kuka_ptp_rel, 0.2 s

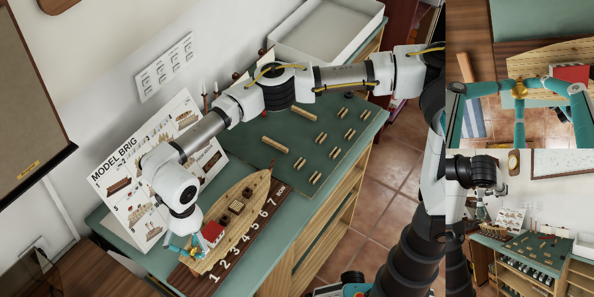R joints 84 5 -87 53 -97 89 27, 621 78 979, -1 -1 -100, -93 -36 1, 12, tips 0 -13 198, 11 5 199, -11 6 199. Torso joints 439. Base. Camera 458 686 2112, 7 -64 -76, -100 -4 -6

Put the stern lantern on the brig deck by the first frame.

PTP_REL {A1 -0.03, A2 0.27, A3 -0.02, A4 0.43, A5 0.00, A6 -0.01, A7 0.16}
GRIP(0.0)
